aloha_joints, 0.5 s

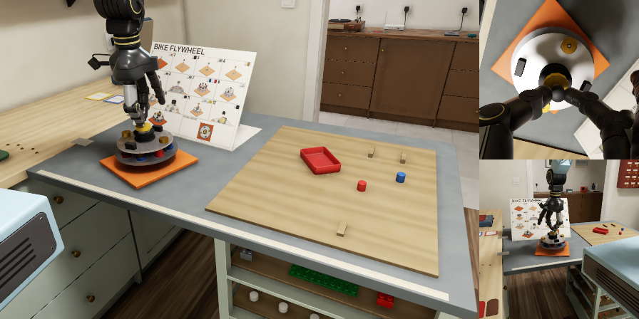R joints -10 31 -3 113 5 31 -11, 682 81 151, 9 3 -100, 97 23 9, 12, tips 0 -21 175, 30 98 175, 0 15 177, -30 98 175. Torso joints 549. Camera -69 -413 474, 84 25 -48, 28 -96 -2
[-0.171, 0.546, -0.061, 1.967, 0.093, 0.540, -0.190, 0.08, 0.000, -0.021, 0.175, 0.030, 0.098, 0.175, 0.000, 0.015, 0.177, -0.030, 0.098, 0.175, 0.549]

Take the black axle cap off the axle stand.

[-0.173, 0.527, -0.063, 1.964, 0.090, 0.562, -0.186, 0.00, 0.000, 0.009, 0.161, 0.030, 0.098, 0.175, 0.000, -0.026, 0.151, -0.030, 0.098, 0.175, 0.549]
